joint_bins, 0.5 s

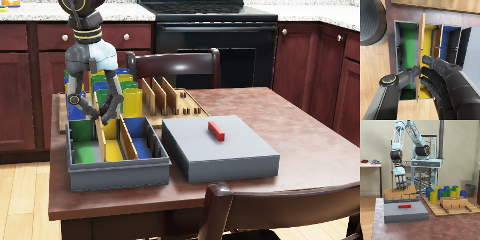R joints 23 42 17 106 -3 32 -31, 710 -68 891, 5 16 -99, 92 38 10, 0, tips 0 -12 175, 30 11 178, 0 10 178, -30 10 178. Torso joints 534. Camera 1055 -1082 1247, -14 93 -33, 99 16 3

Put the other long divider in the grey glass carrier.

118 123 120 132 122 124 137 0 128 128 128 128 128 128 128 128 128 128 128 128 128
